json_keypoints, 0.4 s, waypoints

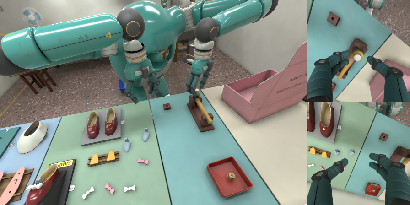R 368 -214 181, -1 0 -100, -2 100 0, 50, tips 0 -34 145, 12 33 147, -12 33 146. L 407 26 117, 1 -1 -100, -13 99 -1, 42, tips 0 29 145, 12 -29 147, -12 -32 146. Base. Camera 727 -362 507, -65 33 -69, 54 84 -10
{"right": {"points": [369.6, -214.0, 301.4, 368.6, -249.5, 181.5, 367.4, -179.5, 181.3], "thumb": [0.0, -34.2, 145.2], "index": [11.5, 32.9, 146.6], "middle": [-11.5, 32.8, 146.2]}, "left": {"points": [406.4, 26.8, 237.4, 403.1, 56.2, 117.0, 411.5, -5.1, 117.8], "thumb": [0.0, 28.7, 145.4], "index": [11.5, -29.0, 146.9], "middle": [-11.5, -31.6, 146.4]}, "base": [0.0, 0.0, 0.000]}

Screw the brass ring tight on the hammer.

{"right": {"points": [369.6, -213.8, 301.3, 368.6, -249.5, 181.5, 367.4, -179.1, 181.2], "thumb": [0.0, -34.3, 145.2], "index": [11.5, 33.1, 146.6], "middle": [-11.5, 33.4, 146.1]}, "left": {"points": [421.1, 61.0, 280.0, 406.0, 97.7, 159.7, 437.0, 23.1, 160.2], "thumb": [0.0, 39.8, 145.4], "index": [11.5, -38.6, 146.7], "middle": [-11.5, -38.2, 146.7]}, "base": [0.1, 0.0, 0.000]}
